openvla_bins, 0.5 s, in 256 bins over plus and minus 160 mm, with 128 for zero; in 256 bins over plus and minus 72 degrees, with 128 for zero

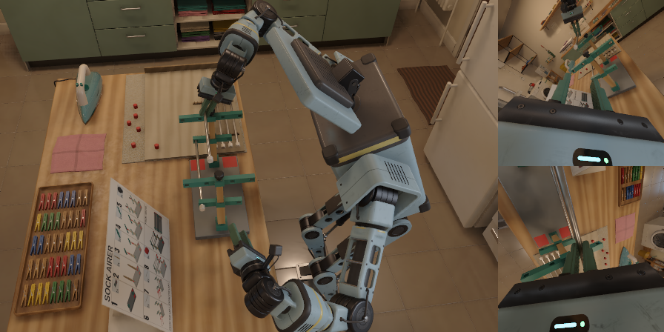R -146 -176 1526, -44 63 64, -89 -19 -42, 9. L -29 174 1221, -31 -63 71, 56 49 67, 38. Base. Camera 1384, 2 -65 -76

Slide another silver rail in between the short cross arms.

163 205 62 126 121 135 0 128 128 128 128 128 128 87 128 128 128
